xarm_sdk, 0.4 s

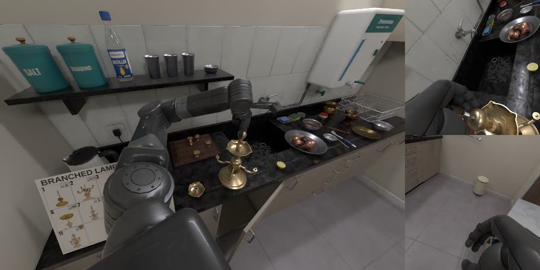R 96 -732 221, 9 32 -94, 96 -27 0, 19, tips 15 30 124, 23 64 125, 7 64 125, -10 40 66, -22 39 59. L 426 366 320, 0 -2 -100, -85 -53 1, 41, tips 15 -19 125, 24 -74 126, 7 -74 126, -10 -40 66, -22 -39 60. Base. Head 57 38. Camera 36 71 665, 43 66 -62, 84 -54 0
right.set_servo_cartesian([96.4, -732.5, 220.9, 179.9, -19.4, 74.2])
right.set_gripper_position(171)
right.move_thumb(15.1, 29.8, 123.8)
right.move_index(23.2, 64.1, 125.2)
right.move_middle(6.5, 64.1, 125.5)
right.move_ring(-10.1, 40.3, 65.8)
right.move_little(-21.8, 39.4, 59.4)
left.set_servo_cartesian([426.2, 366.1, 320.4, 179.5, -1.3, -58.0])
left.set_gripper_position(360)
left.move_thumb(15.3, -18.6, 124.5)
left.move_index(23.8, -74.1, 125.9)
left.move_middle(6.6, -74.5, 125.6)
left.move_ring(-10.0, -40.2, 65.6)
left.move_little(-21.6, -39.1, 59.6)
base.move(0.0, 0.0, 0.0)
head.move(57.2, 38.0)

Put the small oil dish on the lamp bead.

right.set_servo_cartesian([96.4, -732.7, 220.9, 179.9, -19.4, 74.2])
right.move_thumb(15.2, 29.8, 123.8)
right.move_index(23.2, 63.3, 125.3)
right.move_middle(6.3, 64.0, 124.7)
right.move_ring(-10.2, 40.3, 65.4)
right.move_little(-21.6, 38.7, 58.7)
left.set_servo_cartesian([390.4, 415.2, 311.6, 180.0, -3.1, -51.0])
left.set_gripper_position(222)
left.move_thumb(15.4, -29.2, 123.5)
left.move_index(23.7, -66.0, 124.8)
left.move_middle(6.6, -66.8, 124.6)
left.move_ring(-10.2, -40.4, 64.8)
left.move_little(-20.7, -39.1, 59.4)
